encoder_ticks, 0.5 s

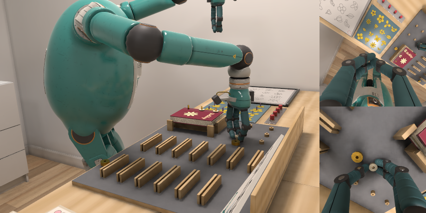R joints 52 73 -52 93 80 -80 -73, 454 -395 30, 0 -1 -100, -23 97 -1, 13, tips 0 -17 146, 12 13 147, -12 14 148. L joints 113 31 -66 74 -77 104 -21, 468 -17 336, 0 0 -100, -1 -100 0, 0, tips 0 2 141, 12 -2 145, -12 -2 145. Torso joints 478. Base. Camera 208 -1293 375, 1 97 -26, 100 -2 -5
2645,2882,1451,3108,2962,1143,1220,13,0,-17,146,12,13,147,-12,14,148,3335,2400,1292,2888,1175,3226,1810,0,0,2,141,12,-2,145,-12,-2,145,478,0,0,2048

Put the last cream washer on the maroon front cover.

2652,2890,1456,3115,2970,1131,1223,0,0,-6,143,12,7,144,-12,7,144,3335,2400,1292,2889,1175,3226,1811,0,0,7,143,12,-5,146,-12,-5,146,478,0,0,2048
